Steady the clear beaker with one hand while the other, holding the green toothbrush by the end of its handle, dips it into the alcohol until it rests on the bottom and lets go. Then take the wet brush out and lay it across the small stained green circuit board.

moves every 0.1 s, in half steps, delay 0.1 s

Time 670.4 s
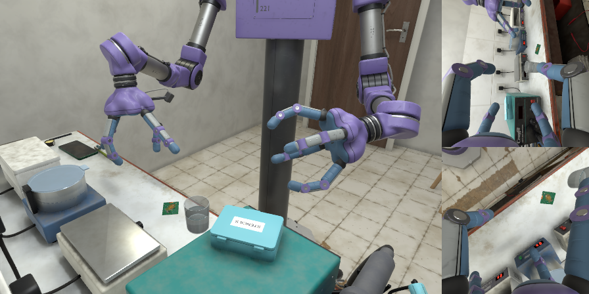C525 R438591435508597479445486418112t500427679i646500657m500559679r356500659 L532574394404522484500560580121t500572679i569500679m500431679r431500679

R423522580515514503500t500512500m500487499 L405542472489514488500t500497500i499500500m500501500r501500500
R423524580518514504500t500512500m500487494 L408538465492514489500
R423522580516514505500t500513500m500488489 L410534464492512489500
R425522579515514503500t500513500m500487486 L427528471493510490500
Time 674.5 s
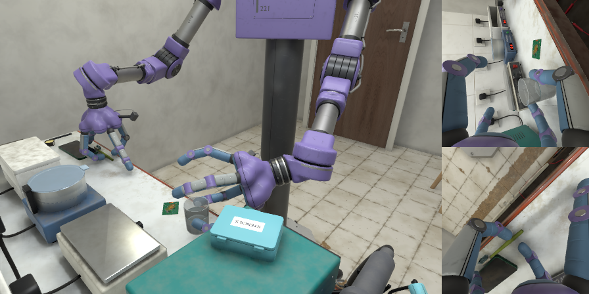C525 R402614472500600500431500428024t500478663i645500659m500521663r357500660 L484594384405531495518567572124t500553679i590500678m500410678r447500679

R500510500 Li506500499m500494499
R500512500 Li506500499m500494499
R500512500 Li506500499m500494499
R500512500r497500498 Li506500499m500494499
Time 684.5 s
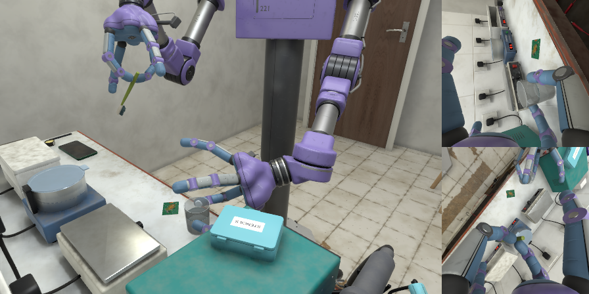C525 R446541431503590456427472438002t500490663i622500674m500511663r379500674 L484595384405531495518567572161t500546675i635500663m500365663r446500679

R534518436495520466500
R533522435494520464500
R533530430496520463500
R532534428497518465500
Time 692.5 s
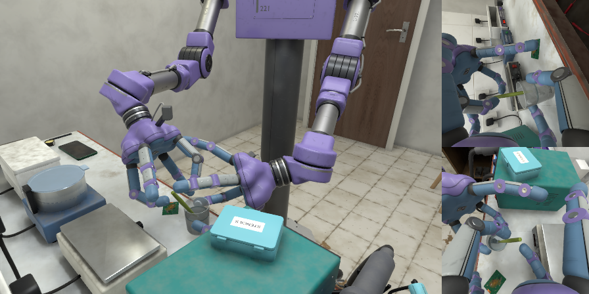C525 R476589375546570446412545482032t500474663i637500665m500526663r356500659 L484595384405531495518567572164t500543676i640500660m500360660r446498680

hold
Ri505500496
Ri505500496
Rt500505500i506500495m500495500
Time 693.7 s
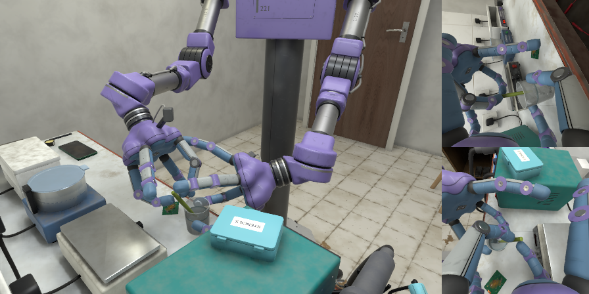C525 R477589376546570446412545482011t500486663i645500659m500515663r356500659 L484595384405531495518567572164t500543676i640500660m500360660r446498680

Rm500494500
Rt500501499m500499499
Rt500502497i499500500m500496496r500500499
Rt500504496i496500504m500495495r504500503
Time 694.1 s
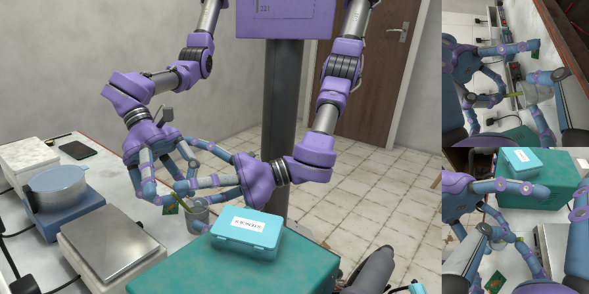C525 R476589376546570446412545482004t500489664i645500659m500512664r356500659 L484595384405531495518567572163t500543676i640500660m500360660r446498680

Ri493500506r507500505
Ri494500505r505500504
Rt500503498i494500505r502500502
Ri495500503r500499500
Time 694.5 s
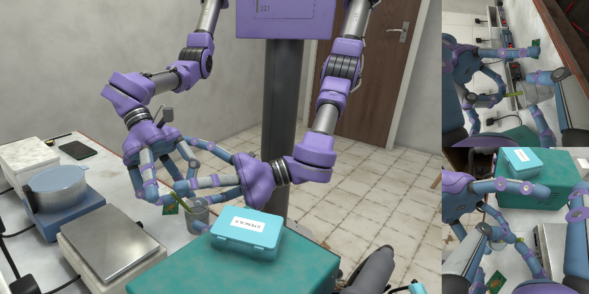C525 R477589376546570446412545482003t500489662i637500666m500511663r367500669 L484595384405531495518567572163t500543676i640500660m500360660r446498680

hold
hold
Ri503500498r502500501
hold
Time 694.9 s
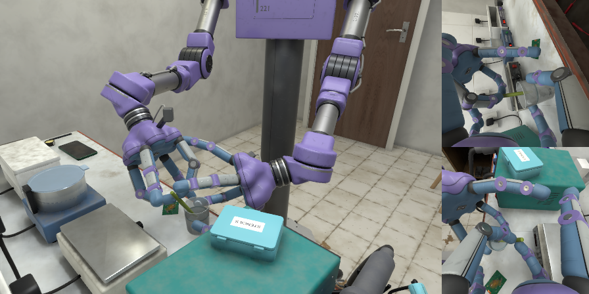C525 R477589376546570446412545482002t500489663i628500672m500511662r367499668 L484595384405531495518567572163t500543676i640500660m500360660r446498680

Rr503501502
Ri503500498r504501502
hold
R499496498r503500502
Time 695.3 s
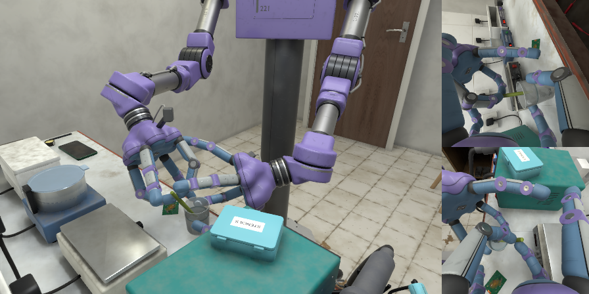C525 R477589376546570446412545482002t500489663i631500670m500511662r372500671 L484595384405531495518567572163t500543676i640500660m500360660r446498680

R498490496r505500502
R495476496
R492462493
R491448491r502500501
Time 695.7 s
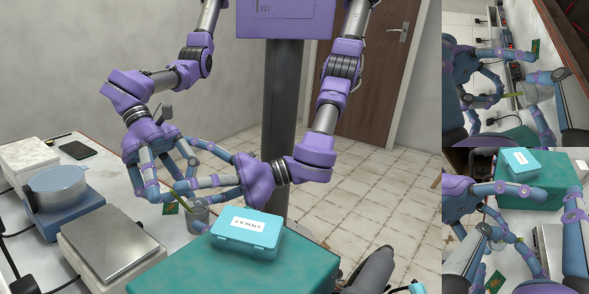C525 R476587375546570446412545482002t500489663i632500669m500511662r377500673 L484595384405531495518567572163t500543676i640500660m500360660r446498680

R492440493
R493434495
R495436496
R498452496
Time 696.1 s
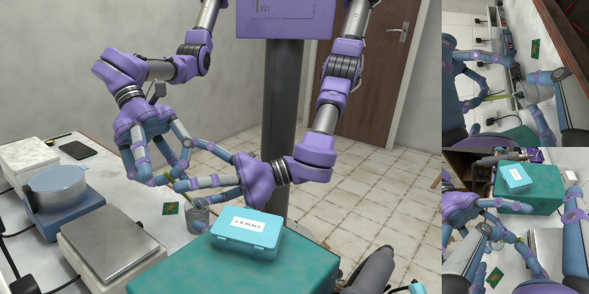C525 R474575374546570446412544482002t500489663i632500669m500511662r379500674 L484595384405531495518567572163t500543676i640500660m500360660r446498680

R498472496
hold
R500498500
hold
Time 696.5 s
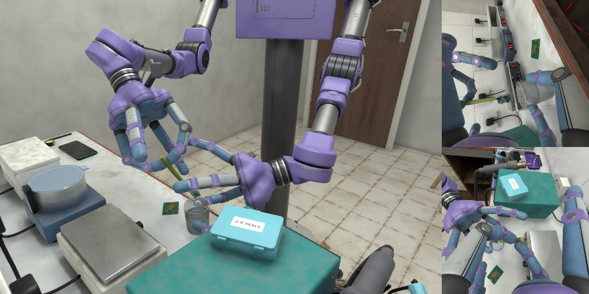C525 R474568373546570446412544482002t500489663i632500669m500511662r379500674 L484595384405531495518567572163t500543676i640500660m500360660r446498680

hold
Lt500505500r495500501
Lt500510503r494500501
Lt500510503
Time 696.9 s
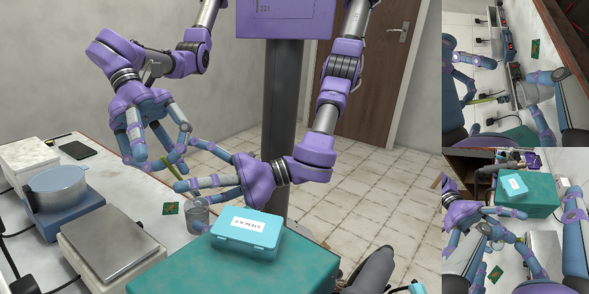C525 R474568373546570446412545482002t500489663i632500669m500511662r379500674 L484595384405531495518567572166t500546676i640500660m500360660r445498680

Lt500510503r494501501
Lt500506500r496501500
L500500500t500504499
Lt500504499r498501499
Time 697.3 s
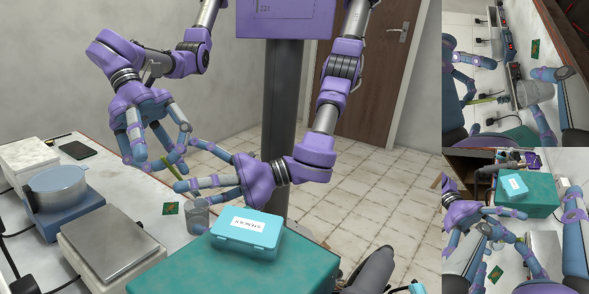C525 R474568373546570446412545482002t500489663i632500669m500511662r379500674 L484595384405531495518567572178t500557679i640500660m500360660r438499681

Lt500504499r497501499
Lt500504499
Lt500504499r496500500
Lt500504499r496500500
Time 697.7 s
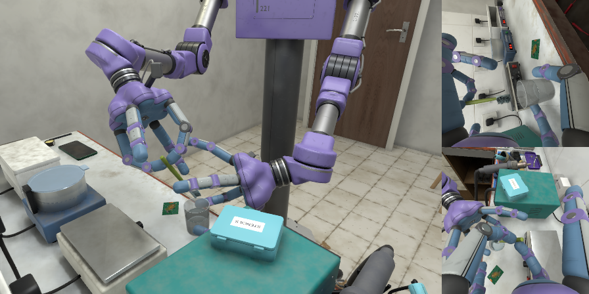C525 R474568373546570446412545482002t500489663i632500669m500511662r379500674 L484595384405531495518567572182t500561677i640500660m500360660r436500680

Lt500504499r496500500
R500498500 Lr496500499
R500488500 L504498500t500501499
R500476500 L512494501r496500499
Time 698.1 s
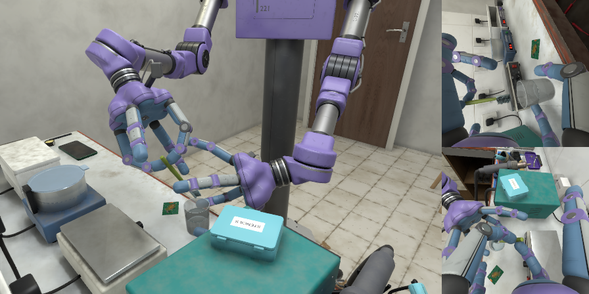C525 R474568373546570446412545482002t500489663i632500669m500511662r379500674 L484595384405531495518567572187t500567676i640500660m500360660r431500680

R498464505503498505500 L529488503r496500500
R496464514508494511500 L545482503t500499500r496500500
R493492524515490519500 L560480506
R490526533522488524500 L572478511499498503500
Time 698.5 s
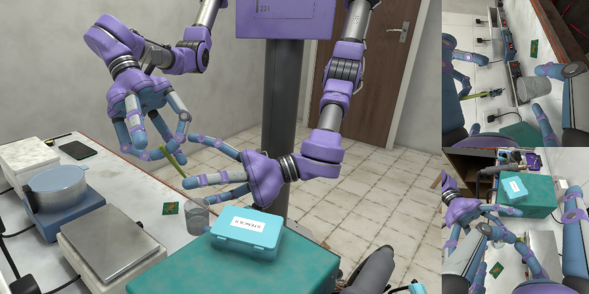C525 R473562375545573448411542482002t500489663i632500669m500511662r379500674 L489593384405531495518567572187t500566676i640500660m500360660r427500679

R491546539524486528500m501496498 L579484528500492504500
R493546538524486528500 L587490546499486507500
R494548540524486528500 L587494560499484512500
R491548539525486530500 L588498562499482512500
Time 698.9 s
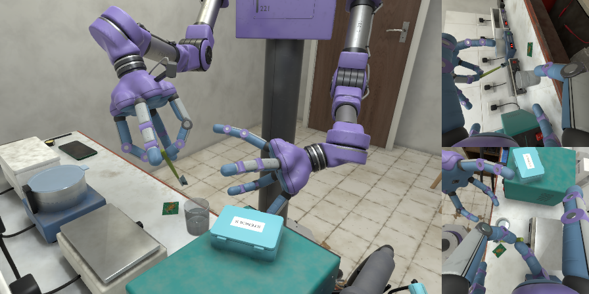C525 R471570383534587465406527478002t500490663i632500669m500511663r379500674 L506589389405529489513568572186t500565676i640500660m500360660r426500679

R491550539525484530500 L586498563499482512500
R491550539525484530500 L586498563499482512500
R493550538525486530500 L583500562499484512500
R492548536524488528500 L576500557499484510500
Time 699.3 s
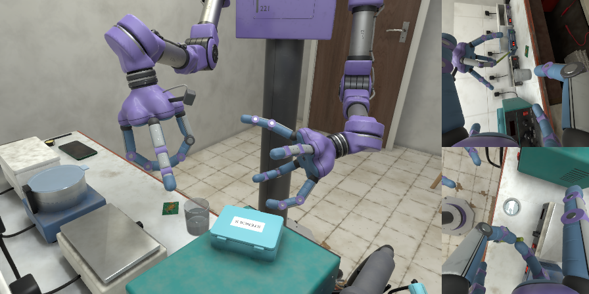C525 R469581392517597484405512471002t500490663i632500669m500511663r379500674 L524588402406523476498569573186t500565676i640500660m500360660r426500679

R496546530520490524500 L552500538498488508500
R496544522514492517500 L528500519
R499542510 L512502505499498503500
R499536503504498503500
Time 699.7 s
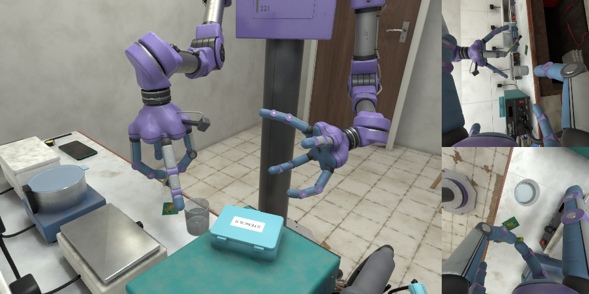C525 R467592399500600499407500464002t500490663i632500669m500511663r379500674 L536588410407518468488569571186t500565676i640500660m500360660r426500679

R498526501 L498500501501500502500
R500514500
L500500500
hold
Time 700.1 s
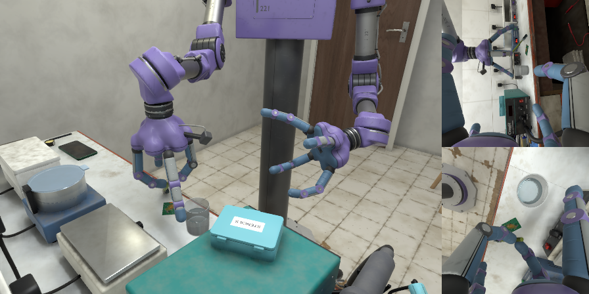C525 R467596399500600501407500464002t500490663i632500669m500511663r379500674 L536588411407517468488569572186t500565676i640500660m500360660r426500679

hold
hold
R501504497i501500499m499497498r499500500
R503508496i502500498r497500498
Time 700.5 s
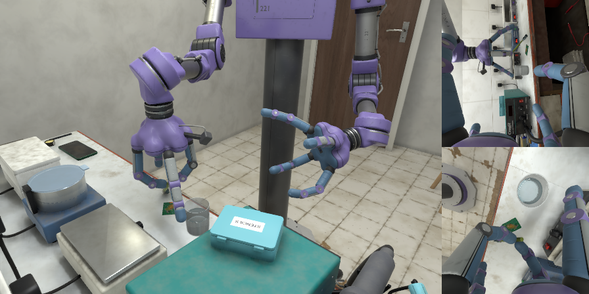C525 R467596399500600500407500464002t500490663i632500669m500511663r379500674 L537588411407517468488569572186t500565676i640500660m500360660r426500679

R504516491i503500497m499498498r495500497
R506524485t500502499i506500496r494500497
R507534483i508500494m500498499r494500497
R507538483i508500494r495500497
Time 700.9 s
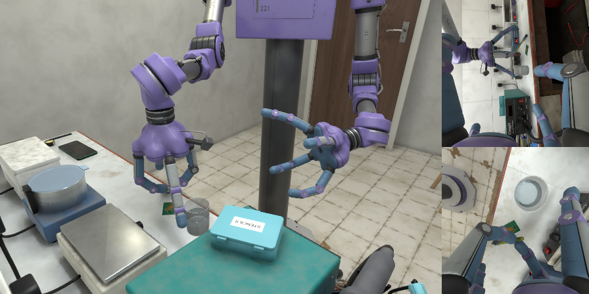C525 R468601397500600501407500464002t500490663i631500670m500511663r373500671 L537588411407517468488569572186t500565676i640500660m500360660r426500679

R505540484i506500495r496500497
R506540485r496500497
R504538491t500501499i506500495
R502534492r497500498
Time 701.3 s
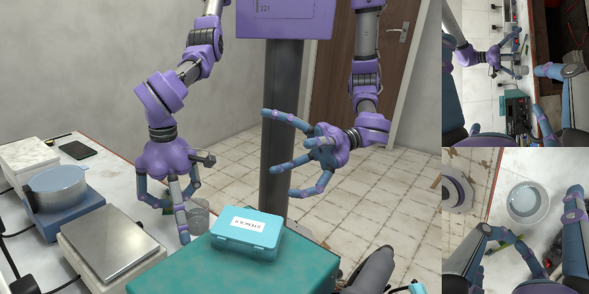C525 R469609394500600501407500464002t500490663i633500668m500511663r368500668 L536588411407517468488569572186t500565676i640500660m500360660r426500679

R500528496
R501520497
R502512499
R501506497i506500495
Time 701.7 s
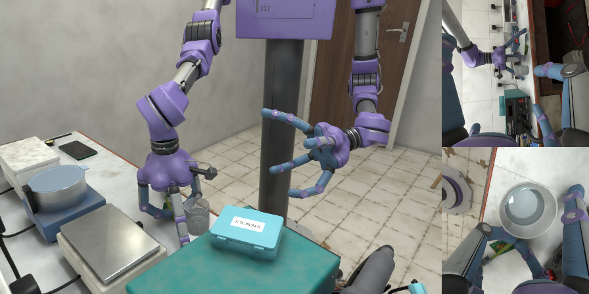C525 R469615393500600501407500464002t500490663i634500668m500511663r366500667 L537588411407517468488569572186t500565676i640500660m500360660r426500679

hold
hold
hold
Ri501500500m500499500
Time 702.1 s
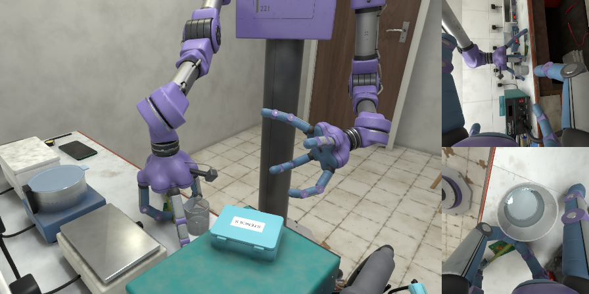C525 R469615393500600500407500464002t500490662i635500667m500511663r366500667 L537588411407517468488569572186t500565676i640500660m500360660r426500679

R501502502t500500501m500500501
Rt500498500m500502500
Rt500495500i499500501m500505500
Rt500488500i502500499m500512500r497500498
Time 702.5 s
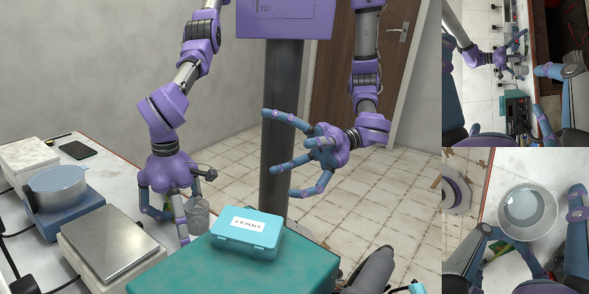C525 R469615393500600500407500464002t500490663i635500667m500511663r366500666 L537588411407517468488569572186t500565676i640500660m500360660r426500679

Rt500488500i506500495m500512500r495500496
Ri504500497m500508500r491500493
Ri506500495r492500494
Rr494500495
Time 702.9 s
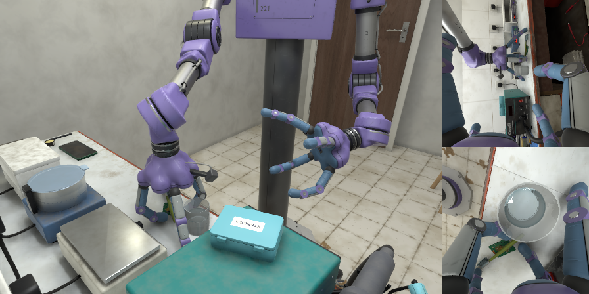C525 R469615393500600500407500464028t500476662i638500665m500523663r359500661 L537588411407517468488569572186t500565676i640500660m500360660r426500679

Ri505500496
Ri505500496
Ri505500496r499500499
hold
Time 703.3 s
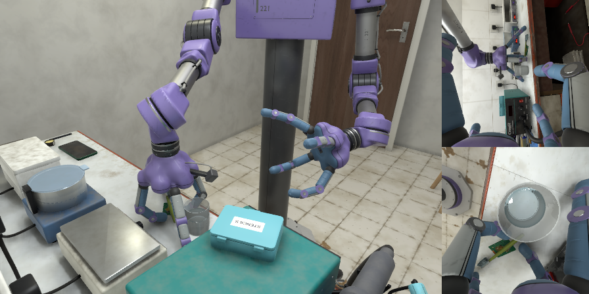C525 R469615393500600500407500464028t500476662i643500660m500524663r355500658 L537588411407517468488569572186t500565676i640500660m500360660r426500679

hold
R500498500
R500492500
R498480501
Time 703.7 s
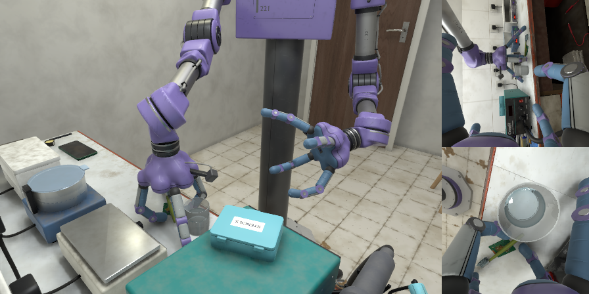C525 R469615393500600500407500464028t500476662i646500658m500524663r355500658 L537588411407517468488569572186t500565676i640500660m500360660r426500679

R498460501
R495438507
R494418515
R501406511
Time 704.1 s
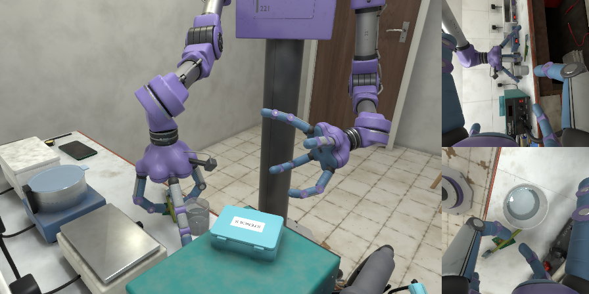C525 R469607394500600500407500464028t500476662i646500658m500524663r355500658 L537588411407517468488569572186t500565676i640500660m500360660r426500679

R522402495
R535416485
R529444487
R516472491
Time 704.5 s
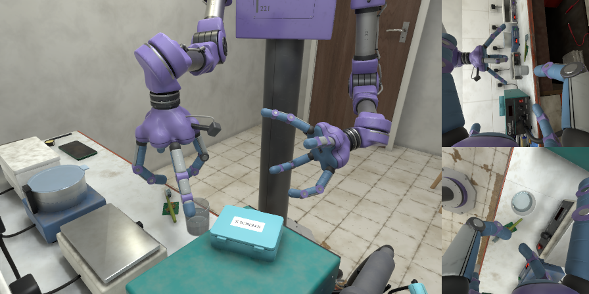C525 R473586393500600500407500464029t500476662i646500658m500524663r355500658 L537588411407517468488569572186t500565676i640500660m500360660r426500679

hold
hold
hold
R500498500
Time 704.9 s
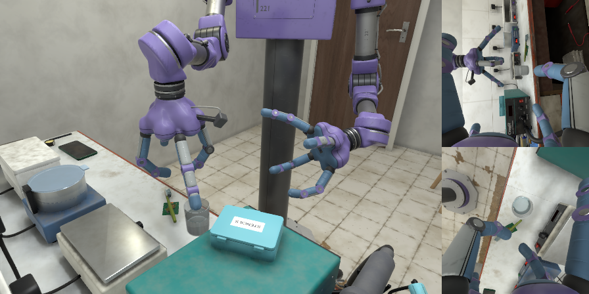C525 R474584393500600500407500464029t500476662i646500658m500524663r355500658 L536588411407517468488569572186t500565676i640500660m500360660r426500679

hold
hold
Rt500498503i499500501m500503502r501500501
Rt500481513i491500507m500519513r508500507
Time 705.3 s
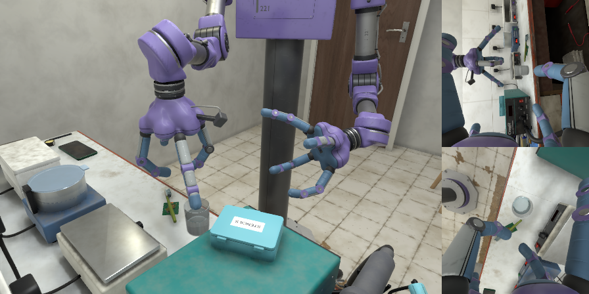C525 R474584393500600500407500464029t500476662i646500658m500524663r355500658 L536588411407517468488569572186t500565676i640500660m500360660r426500679

Rt500453520i479500515m500545520r521500515
Rt500435514i470500518m500566515r530500518
Rt500440502i473500514m500561503r527500514
Rt500461496m500543496
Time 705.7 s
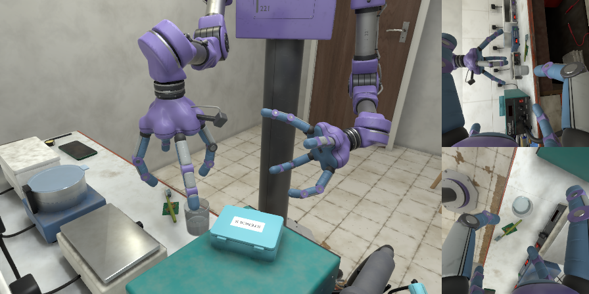C525 R474584393500600500407500464141t500418683i621500674m500579684r379500674 L537588411407517468488569572186t500565676i640500660m500360660r426500679

hold
hold
hold
R502500499497498499500t500514500i489500500m500490499r511500500
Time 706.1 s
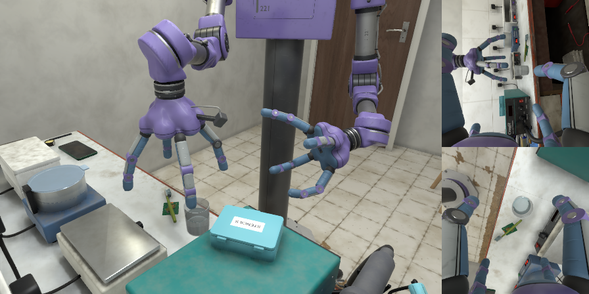C525 R474584393500600500407500464196t500390679i610500679m500609679r390500679 L537588411407517468488569572186t500565676i640500660m500360660r426500679

R504500498496492500500t500513500i488500500m500489499r513500500
R505500497488482499500t500510499i489500499m500490499r512500499
R509500495484474500500t500505500i489500500m500489500r511500500
R511502494481470499500t500504500i488500500m500488500r512500500
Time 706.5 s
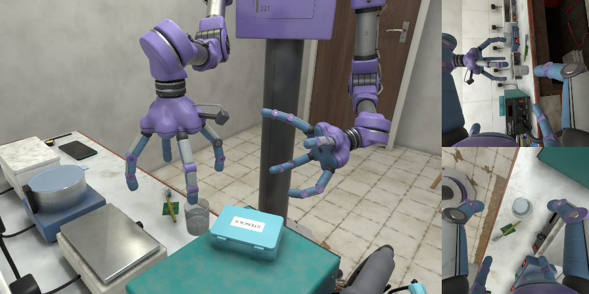C525 R475584392501600494410498456173t500404679i596500679m500597679r404500679 L537588411407517468488569572186t500565676i640500660m500360660r426500679

R510502493479468500500t500505500i488500500m500488500r513500500
R509502495479466500500t500506500i488500500m500488500r512500500
R511502494481466499500t500507500i488500500m500488500r512500500
R511500492481468499500t500508500i488500500m500488500r513500500
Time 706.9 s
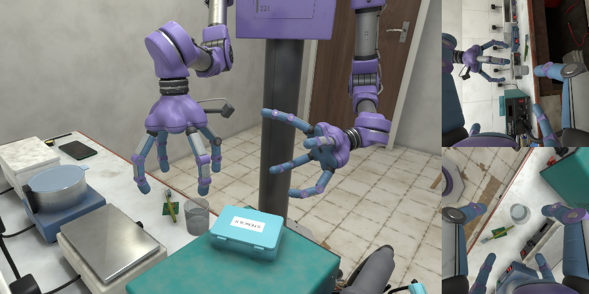C525 R477584390503598482422492438154t500410679i583500679m500583679r418500679 L536588411407517468488569572186t500565676i640500660m500360660r426500679

R510500493479468500500t500509500i488500500m500488500r512500500
R508502493479468500500t500509500i488500500m500488500r512500500
R510502493480466497500t500510500i488500500m500488500r512500500
R510500493480466497500t500509500i488500500m500488500r512500500
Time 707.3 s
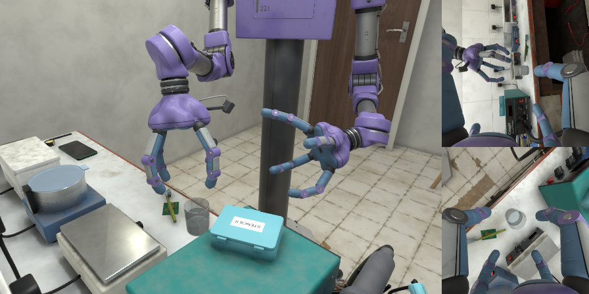C525 R480584388510595470439482423128t500421679i568500679m500568679r432500679 L537588411407517468488569572186t500565676i640500660m500360660r426500679

R511502494479468500500t500510500i489500500m500489500r510500500
R508500493479468500500t500512500i495500500m500495500r505500500
R508502493481470499500t500512500i496500500m500496500r503500500
R504500495487480498500t500512500
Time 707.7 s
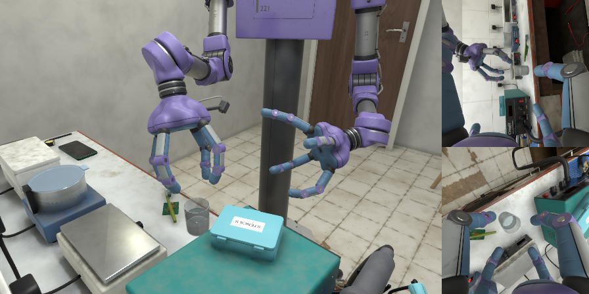C525 R482584386519590460459470414102t500434679i556500679m500556679r445500679 L537588411407517468488569572186t500565676i640500660m500360660r426500679

R504502498493488499500t500506499i488500498m500488498r511500498
R502500499t500504500i499500500m500499500r501500500
hold
Rt500501500
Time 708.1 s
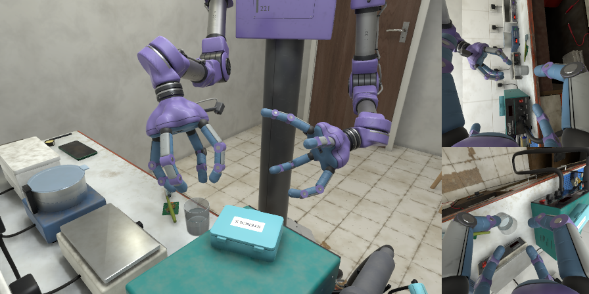C525 R483584385524587456468464412085t500446679i550500678m500550678r450500678 L537588411407517468488569572186t500565676i640500660m500360660r426500679

hold
R500502500
R500508500
R501518497
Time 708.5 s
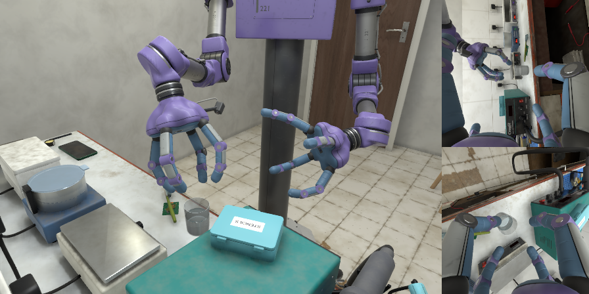C525 R483584385524587456468464412088t500446679i553500679m500553679r447500679 L537588411407517468488569572186t500565676i640500660m500360660r426500679

R502540495
R502558495
R502560495
R502552495
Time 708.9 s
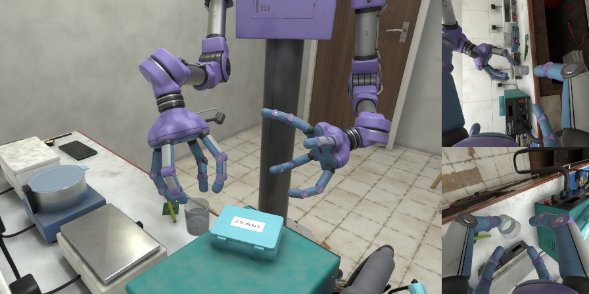C525 R484593385524587457468465412088t500446679i553500679m500553679r447500679 L536588411407517468488569572186t500565676i640500660m500360660r426500679

R503544494
R504538495
R503524496
R502512499
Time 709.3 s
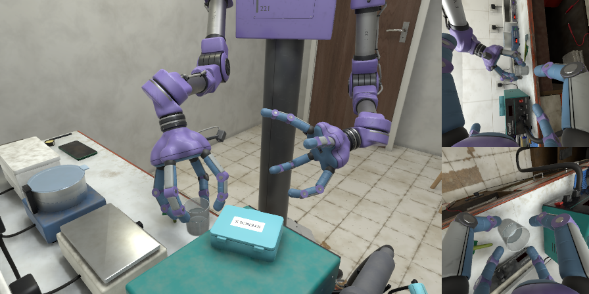C525 R484602383524587457468465412088t500446679i553500679m500553679r447500679 L536588411407517468488569572186t500565676i640500660m500360660r426500679

hold
hold
R500500500
hold
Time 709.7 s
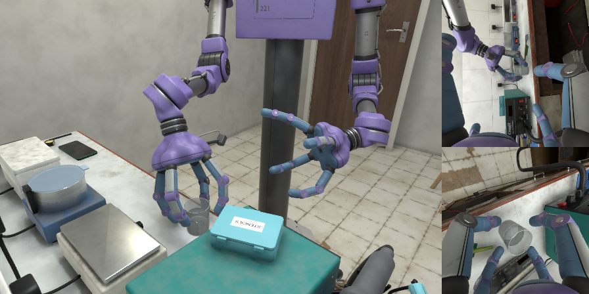C525 R484603383524587456468464412088t500446679i553500679m500553679r447500679 L537588411407517468488569572186t500565676i640500660m500360660r426500679

Rt500506500i494500500m500494500r505500500
Rt500512500i488500500m500488500r512500500
Rt500512500i488500500m500488500
Rt500512500i488500500m500488500r512500500
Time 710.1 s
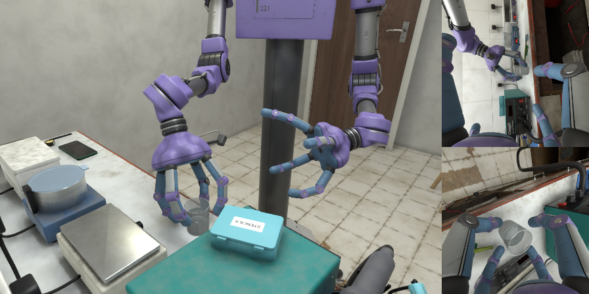C525 R484603383524587456468465412072t500455679i546500679m500546679r454500679 L537588411407517468488569572186t500565676i640500660m500360660r426500679

Rt500512500i488500500m500488500r512500500
Rt500512500i487500500m500488500r512500500
Rt500501499i497500499m500497499r502500499
Rt500504497i493500496m501493496r505499497
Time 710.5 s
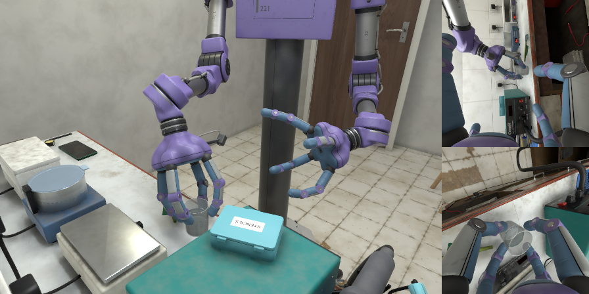C525 R484603383524587456468464412055t500464680i538500681m500538681r463501680 L537588411407517468488569572186t500565676i640500660m500360660r426500679

Rm501492495
hold
hold
R500498500m501494498r505500498
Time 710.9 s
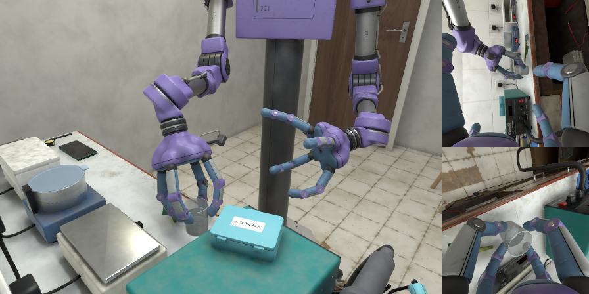C525 R484603383524587456468465412055t500463679i537500679m500538679r463500679 L537588411407517468488569572186t500565676i640500660m500360660r426500679

R498492501
R496480502
R493470504500502500500
R483466511500508500500
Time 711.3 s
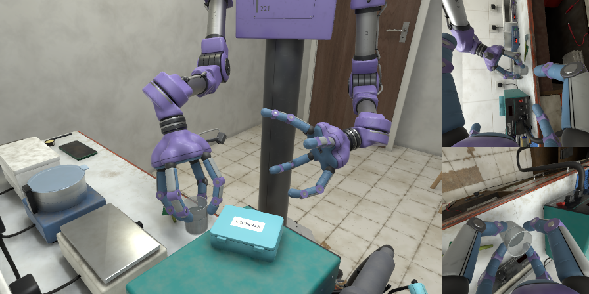C525 R484601384524587456468465412055t500463679i537500679m499538679r463500679 L537588411407517468488569572186t500565676i640500660m500360660r426500679

R470470521500514500500
R451480531500524500500
R436490541500532500500
R430496547500538500500
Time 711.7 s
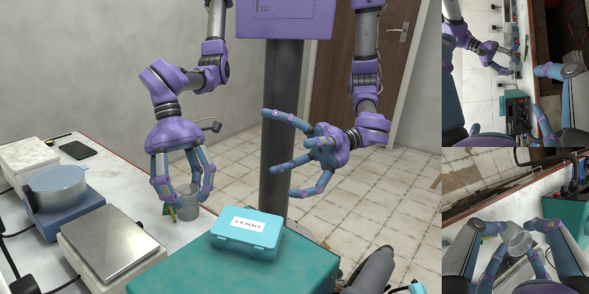C525 R478595387519587454459464416055t500463679i537500679m499538679r463500679 L537588411407517468488569572186t500565676i640500660m500360660r426500679

R430496547499538498500
R429496545500538500500
R427496546500538500500
R429498545500540500500
